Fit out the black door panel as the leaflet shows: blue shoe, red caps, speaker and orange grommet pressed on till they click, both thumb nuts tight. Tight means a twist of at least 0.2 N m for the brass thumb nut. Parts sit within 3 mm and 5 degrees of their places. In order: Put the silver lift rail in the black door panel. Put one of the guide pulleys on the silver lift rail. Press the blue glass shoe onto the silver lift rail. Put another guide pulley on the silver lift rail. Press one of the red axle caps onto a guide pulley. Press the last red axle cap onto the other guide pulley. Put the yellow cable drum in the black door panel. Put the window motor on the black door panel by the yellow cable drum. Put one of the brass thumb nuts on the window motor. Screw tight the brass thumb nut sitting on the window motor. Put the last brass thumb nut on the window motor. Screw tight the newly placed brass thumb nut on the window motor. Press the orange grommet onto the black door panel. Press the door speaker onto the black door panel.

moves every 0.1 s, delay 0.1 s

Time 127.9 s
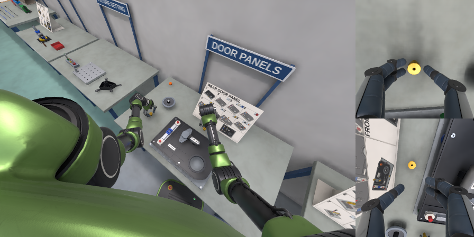C558 R542699366500600500463500407043t500470645i512529646m488529646e546646263 L438725401500600500578500563032t500525645i512476647m488476647e440644308

Lt500496500i500505500m500505500
Lt500496500i500506500m500505500
Lt500496500i500505500m500505500
Lt500496500i500506500m500505500
Lt500496500i500506500m500505500
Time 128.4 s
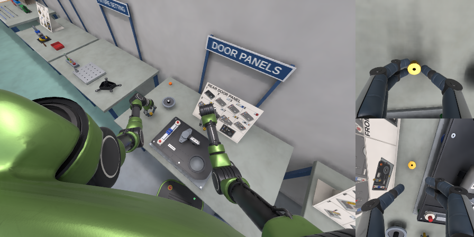C558 R542699366500600500463500407043t500470645i512529646m488529646e546646263 L438725401500600500578500563021t500520645i512483647m488482647e440644308

Lt500499499i500502499m500502499
Lt500494498i500505498m500505498
Lt500489495i500508496m500508496
L500493499t500487495i500509496m500509496
L500481499i500510497m500509497
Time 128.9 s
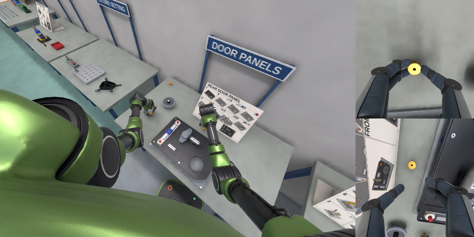C558 R542699366500600500463500407043t500470645i512529646m488529646e546646263 L438724401500600500578500563018t500519644i512484646m488484646e440644308

L505469493
L514460484
L527460470i500510496
L540464457
L550470447
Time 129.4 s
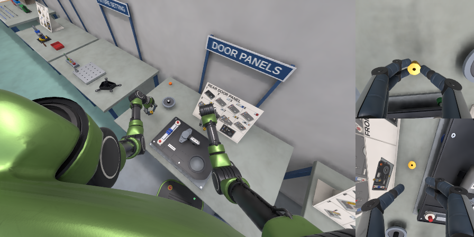C558 R542699366500600500463500407043t500470645i512529646m488529646e546646263 L445711394500600500578500563018t500519644i512484647m488483646e444649297

L554474442
L556475440
L555476440
L556476440
L556476440
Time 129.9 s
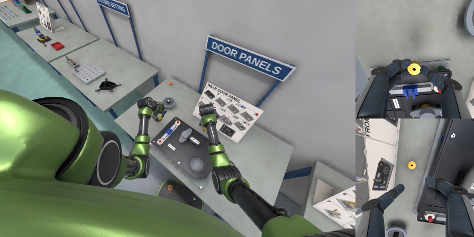C558 R542699366500600500463500407043t500470645i512529646m488529646e546646264 L467701371500600500578500563018t500519644i512484647m488484646e449656274

L556476440
L555476440
L555476440
L555476440
L551486445
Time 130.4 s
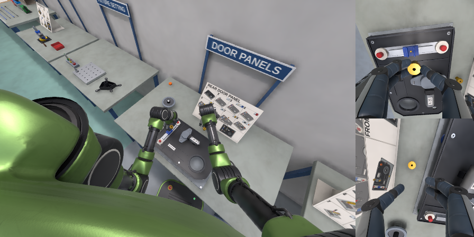C558 R542699367500600500463500407043t500470645i512529646m488529646e546646264 L489692348499600500578500563018t500519644i512484647m488484646e447656257

L544503453
L532517466
L518524480
L508521491
L502515496
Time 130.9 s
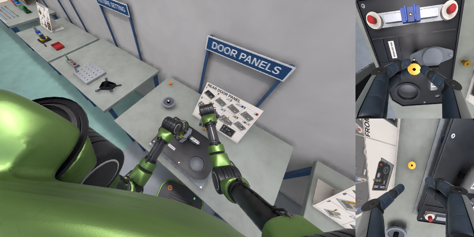C558 R542699367500600500463500407043t500470645i512529646m488529646e546646264 L501696335500600500578500563018t500519644i512484647m488484646e442656252

L500509498
L500505499
hold
hold
hold
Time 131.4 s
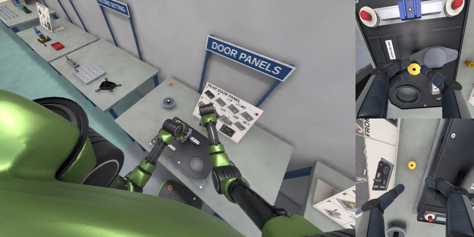C558 R542699367500600500463500407043t500470645i512529646m488529646e546646264 L501699335500600500578500563018t500519644i512484647m488484646e442656251

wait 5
L500504498499501502500
L500509498499501504500
L500511498499501504500
L500511498
L500510498
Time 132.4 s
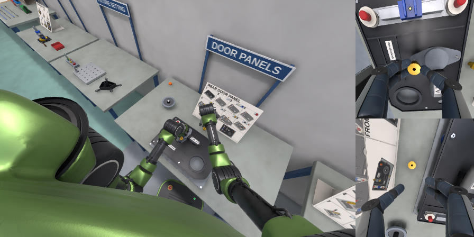C558 R542699367500600500463500407043t500470645i512529646m488529646e546646264 L501702335497600499578503562018t500519644i512484647m488484646e442656252

L501509498500501500500t500490497i500510496m500510497
L501506499500508500500
L501503499500517500500
L500501498500531500500
L500501498500544500500
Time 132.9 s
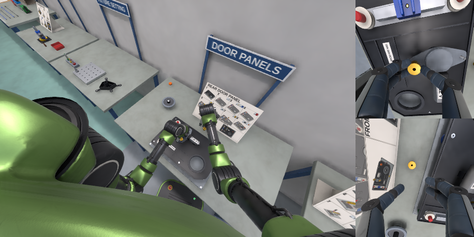C558 R542699367500600500463500407043t500470645i512529646m488529646e546646264 L501705335496600499584504554017t500519644i512484646m488484646e443656253

L500501498500557500500
L500501498500566500500
L500500498500569500500
L500500498500567500500
L500500498499556499500
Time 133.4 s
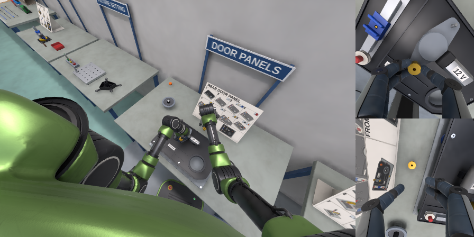C558 R542699367500600500463500407043t500470645i512529646m488529646e546646264 L501705334496600504595505468017t500519644i512485646m488484646e448656261

L500500498499543500500
L500500498499527500500
hold
hold
hold
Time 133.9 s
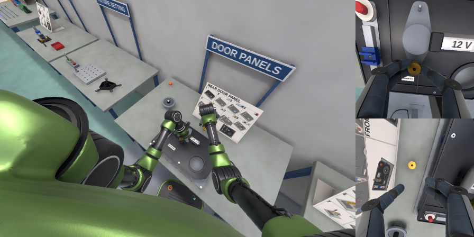C558 R542699366500600500463500407043t500470645i512529646m488529646e546646264 L501705334498600504576504435017t500519644i512485646m488484646e451656266

hold
Lt500492498i500508497m500506498
L501499499t500497499i500503499m500502499
Lt500501500i500499500m500499500
L500498499500499500500t500502500i500498500m500498500
L500495498500494500500t500503500i500497500m500497500
L499493498500487500500t500504500i500496500m500496500
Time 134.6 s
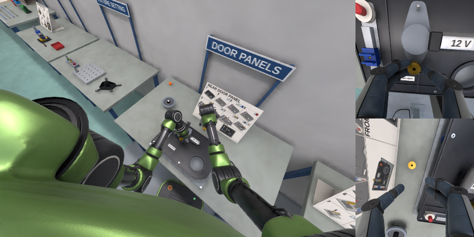C558 R542699366500600500463500407043t500470645i512529646m488529646e546646264 L501704334498600504576504435022t500521645i512482647m488482647e451656266

L499491498499478499500t500513501i500486500m500487500
L498492497499470499500t500520501i500479500m500480500
L497493497499465499500t500519501i500479500m500480500
L497496497500463499500t500512500m500486500
L497498497500462499500
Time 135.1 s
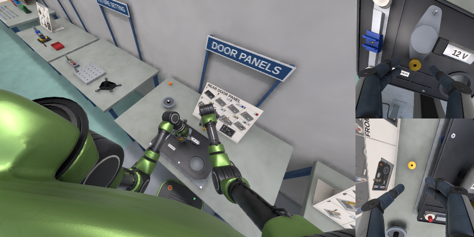C558 R542699366500600500463500407043t500470645i512529646m488529646e546646264 L500702333497600501595503469066t500542646i512459647m488460647e448656261

L498498497500462499500i500498500
L498499497500462499500
L498499497500462499500
L497499497501462498500
L497499497501462498500
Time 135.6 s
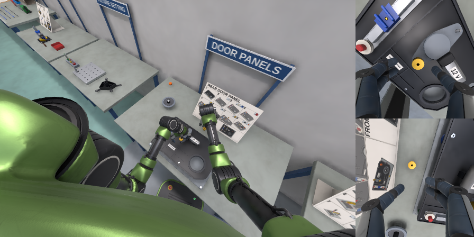C558 R542699367500600500463500407043t500470645i512529646m488529646e546646264 L499701333499600500596501527070t500544646i512457647m488457647e444656253

L497502497501462498500
L498506497501464499500
L497508496501474499500
L497508496
L497505496
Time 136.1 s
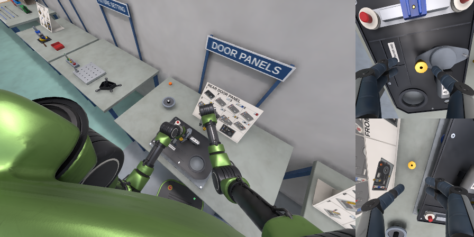C558 R542699367500600500463500407043t500470645i512529646m488529646e546646264 L498704332500600500579500561070t500544646i512457647m488457647e440655247

L498503497500498500500
hold
hold
hold
L501499485
L499499472
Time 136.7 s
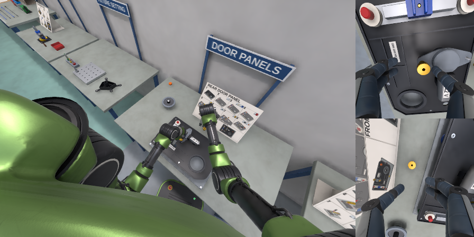C558 R542699367500600500463500407043t500470645i512529646m488529646e546646264 L498704331500600500578500562070t500544646i512457647m488457647e439655246

L488500467
L474500474
L467500494
L469500515
L484500532t500497500
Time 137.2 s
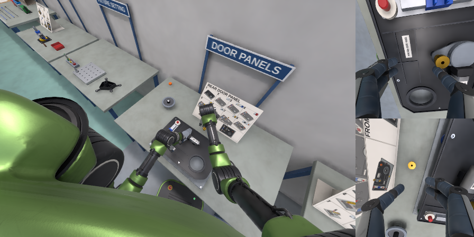C558 R542699367500600500463500407043t500470645i512529646m488529646e546646265 L491704323501600500579500562070t500544646i512457647m488457647e435652237

L504500538
L523501526t500504500
L535500508t500508500
L531500484t500510500
L519499467t500508500
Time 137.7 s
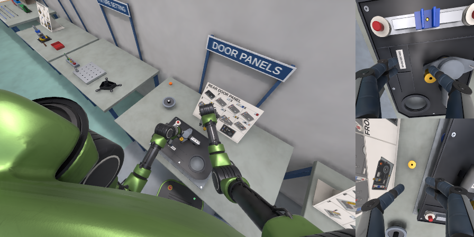C558 R542700366500600500463500407043t500470645i512529646m488529646e546646263 L496705331500600500578500563070t500544645i512457647m488457647e439654244

L495499464
L476499473t500501500
L467500495t500497500
L470500516
L485501533t500495500
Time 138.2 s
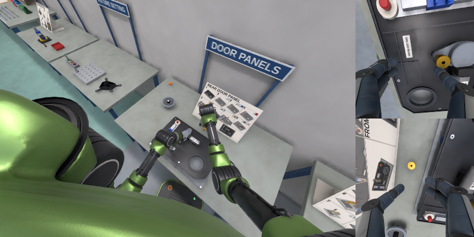C558 R542699367500600500463500407043t500470645i512529646m488529646e546646265 L491705323501600500579500562071t500546645i512457647m488457647e435652237

L505501538
L524501526
L535500508t500508501
L531499484t500510501
L519499467t500507500
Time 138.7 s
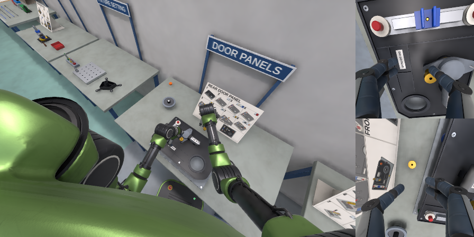C558 R542700366500600500463500407043t500470645i512529646m488529646e546646263 L496705331500600500578500563070t500544646i512457647m488457647e439654244

L496498464
L477499474
L468500495t500498500
L469501516
L485501533t500496500
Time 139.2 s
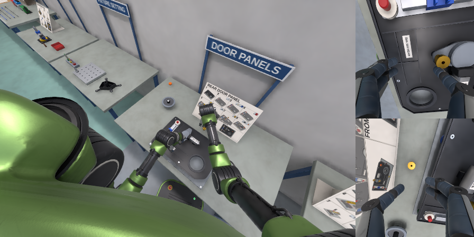C558 R542699367500600500463500407043t500470645i512529646m488529646e546646266 L490705324501600500579500561069t500544645i512457647m488457647e435652238

L504501539
L524500527
L535500509t500509501
L532499485t500510501
L519499467t500507500
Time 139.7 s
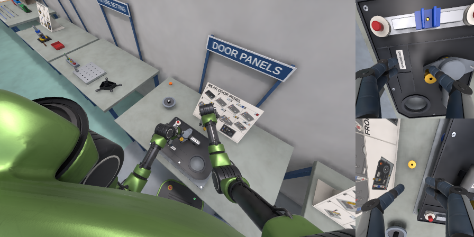C558 R542700366500600500463500407043t500470645i512529646m488529646e547646263 L495705332500600500578500563069t500543646i512457647m488457647e440654244

L496499464
L477500473
L468500495t500498500
L469500516
L485500533t500495500
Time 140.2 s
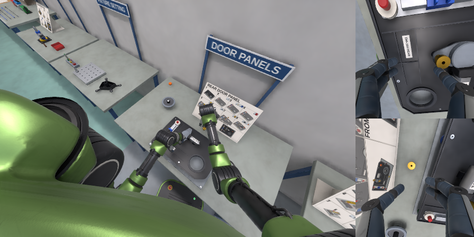C558 R542699367500600500463500407043t500470645i512529646m488529646e546646265 L491705323501600499579500562072t500547645i512457647m488457647e435652237

L504500539
L524501527
L535500511t500509501
L531500499t500510501
L520499493t500507500
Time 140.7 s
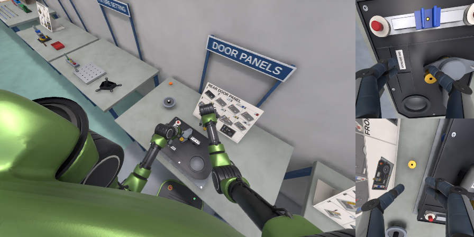C558 R542700366500600500463500407043t500470645i512529646m488529646e546646263 L496706331500600500578500563068t500542646i512457647m488457647e440654245

Lt500505500
hold
Lt500506500
hold
hold
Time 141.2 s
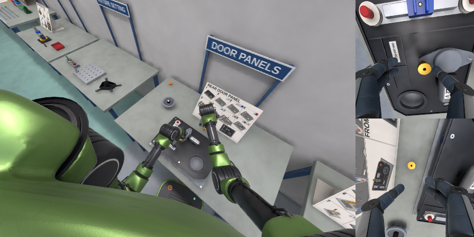C558 R542699367500600500463500407043t500470645i512529646m488529646e546646265 L498705332500600500578499562072t500546646i512457647m488457647e439655247

L501500486t500501500
L499499472t500499500
L488499467
L475499474t500497500
L468499495
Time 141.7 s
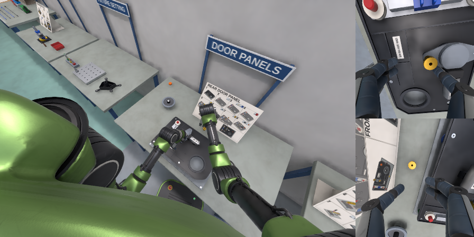C558 R542699367500600500463500407043t500470645i512529646m488529646e546646264 L495705324501600500578499562074t500549645i512457647m488457647e434653240

L469500514t500495500
L484500532t500495500
L503500539
L523500527t500504500
L534500509t500509501
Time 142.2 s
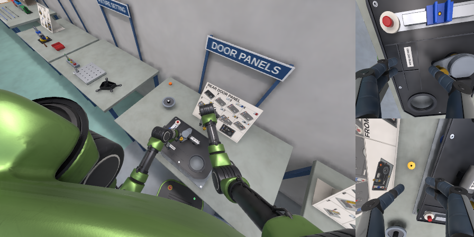C558 R542699367500600500463500407043t500470645i512529646m488529646e547646265 L489705331501600500578500562061t500535645i512457647m488457647e440654243

L531500485t500511501
L519499467t500508500
L496498464
L477499472
L468500495t500499500
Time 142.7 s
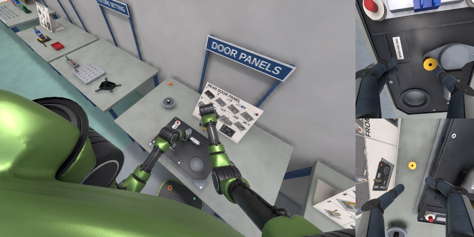C558 R542699366500600500463500407043t500470645i512529646m488529646e545646264 L495705324500600500578500562074t500548645i512457647m488457647e433652240

L469501516t500497500
L485500533t500496500
L503500540
L523500527
L535500511t500508501
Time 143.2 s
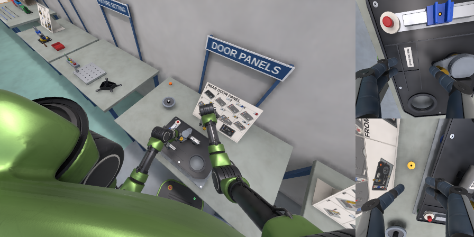C558 R542699367500600500463500407043t500470645i512529646m488529646e547646265 L490705332501600500578499562063t500538645i512457647m488457647e440654243

L531500498t500509501
L520499494t500507500
Lt500505500
L504499498t500507500
hold
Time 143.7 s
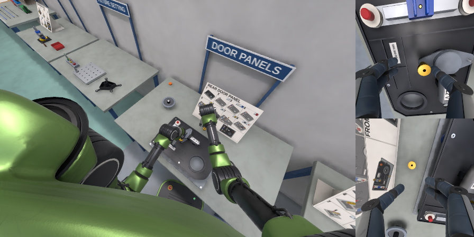C558 R542699367500600500463500407043t500470645i512529646m488529646e546646265 L497705332500600500578500563068t500543646i512457647m488457647e439655247

Lt500506500
L501497501t500490500i500508500m500508500
L500490500i500512500m500512500
L500486499t500488500i500512500m500512500
Lt500488500i500506500m500506500
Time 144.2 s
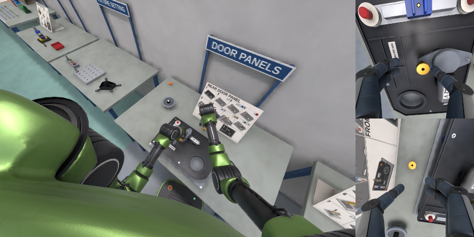C558 R542699367500600500463500407043t500470645i512529646m488529646e546646264 L498703332500600500578500562053t500537646i512467647m488467647e439655246

Lt500489498i500507499m500507499
Lt500477493i500518495m500518495
Lt500498500i500503500m500503500
Lt500492499i500507499m500506499
Lt500509503i500494502m500494502
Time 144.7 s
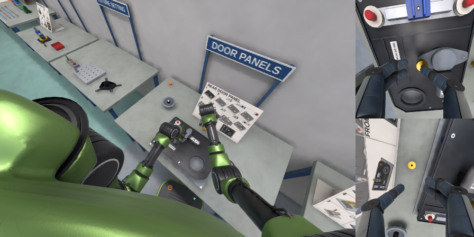C558 R542699367500600500463500407043t500470645i512529646m488529646e546646264 L498702332500600500578500562027t500522644i512477645m488477645e439655247

L500499499
L504500502i500495501
L511501507
L514505510
L511511507
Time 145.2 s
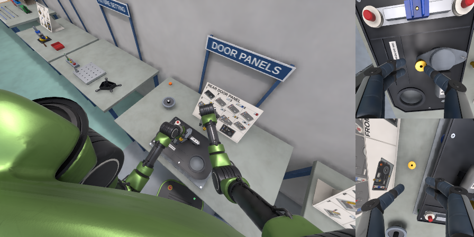C558 R542699367500600500463500407043t500470645i512529646m488529646e546646264 L500702334500600500578500562037t500528645i512474646m488474646e441655250

L505512503
L501509500
hold
hold
hold
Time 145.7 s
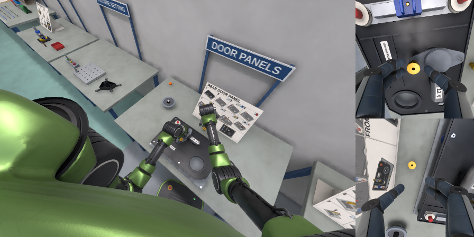C558 R542699367500600500463500407043t500470645i512529646m488529646e546646264 L501705335501600500578499562037t500528645i512473646m488474646e441655251

Lt500501501
Lt500497500i500504500m500504500
Lt500496500
Lt500496500i500505500m500505500
Lt500496500i500504500m500504500
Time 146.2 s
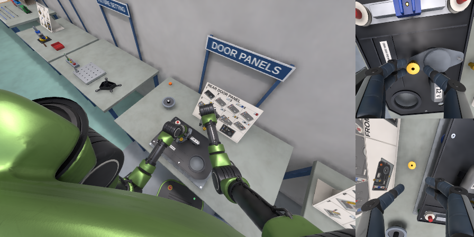C558 R542699367500600500463500407043t500470645i512529646m488529646e546646264 L501705335501600500578499562031t500525645i512477646m488477646e441655251

Lt500496500i500504500m500504500
Lt500496500i500504500m500504500
Lt500496500i500504500m500499500
Lt500496500i500499500m500499500
Lt500496500i500499500
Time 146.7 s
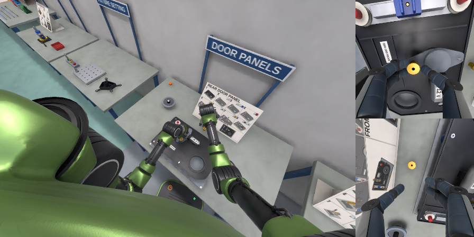C558 R542699367500600500463500407043t500470645i512529646m488529646e546646264 L501706335501600500578499562023t500520645i512481647m488479647e441655251

Lt500496500
Lt500494498i500506498m500506498
Lt500481491i500517494m500517494
Lt500472484i500525490m500524490
Lt500472484
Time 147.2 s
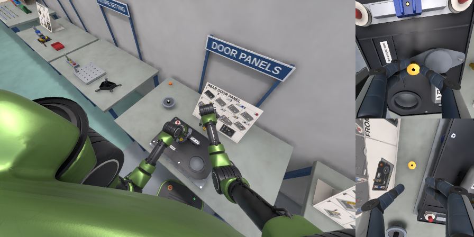C558 R542699366500600500463500407043t500470645i512529646m488529646e546646264 L501706335500600500578500562016t500516644i512484645m488482646e441655250

L500499498500501500500t500470482i500524489m500524489
L500499498500506500500t500470482i500524489m500525489
L500498497500511500500m500526488
L500498497500520500500
L500498497500528500500
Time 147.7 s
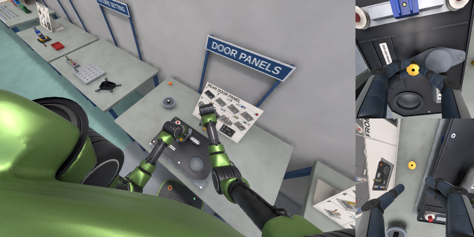C558 R542699366500600500463500407043t500470645i512529646m488529646e546646264 L501706335500600500584500555015t500516644i512484645m488482645e442656251

L500498497500534500500
L500498497500536499500
L500499497500536499500
L500498498500534499500
L499498498500530500500
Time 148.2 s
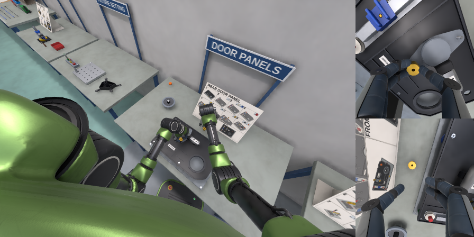C558 R542699366500600500463500407043t500470645i512529646m488529646e546646264 L501706334500600500600500506015t500516644i512485645m488483645e445656255

L499498498500524500500
L499498498500516500500
hold
hold
hold
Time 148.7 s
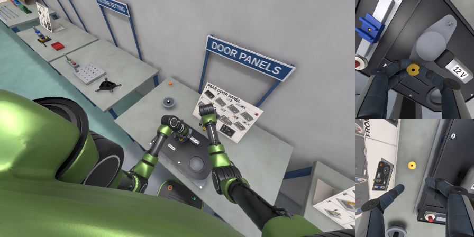C558 R542699366500600500463500407043t500470645i512529646m488529646e546646264 L501706334500600500599500489015t500516644i512485645m488483645e446656258

hold
L499499498500517500500
L499499498500532500500
L499498498500543500500
L498498498499542499500
